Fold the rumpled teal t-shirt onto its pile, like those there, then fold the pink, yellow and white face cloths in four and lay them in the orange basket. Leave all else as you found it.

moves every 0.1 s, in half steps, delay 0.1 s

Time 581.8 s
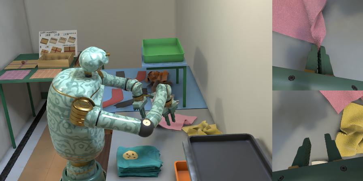C524 R538738656520598507573481566030e497703589 L497744691521598500458509410004e471714758

R537528552494466490500
R538530555494466490500
R537532552496468491500
R533532548496468491497
R526532537496466491497
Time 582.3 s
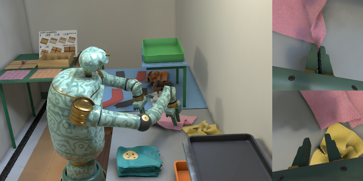C524 R547746669523597508551481584030e495704603 L497744691521598500458509410004e471714758

R519530524496468491500
R509530512497480494500
R503528504
R500526500
R500526500
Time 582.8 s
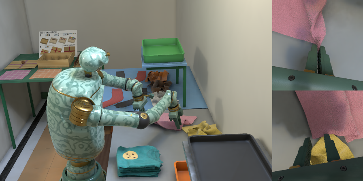C524 R550754673526596509534482593027e492704610 L497744691521598500458509410004e471714758

R500526500
R500522500
R500512500
hold
hold
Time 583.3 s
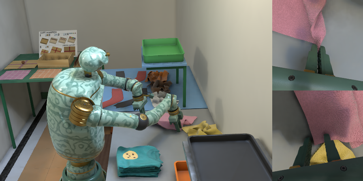C524 R550759673526596509534482592027e491707611 L497744691521598500458509410004e471714758

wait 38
R499504497500500500496
R497504496500500500492
R496504495
R497504496500502500494
R497504494
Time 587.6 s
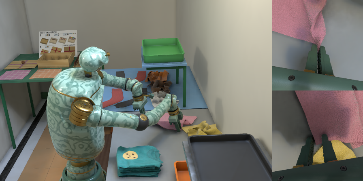C524 R550759673526596509533482593019e491707610 L497744691521598500458509410004e471714758

R497502494500500500497
hold
R497502496
hold
R497502496500500500497
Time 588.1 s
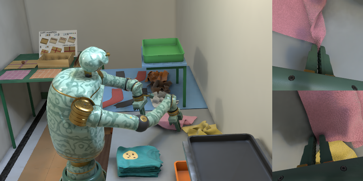C524 R549760672526596509534482592009e492708609 L497744691521598500458509410004e471714758

hold
hold
hold
R499502497
R500504496499500502490
hold
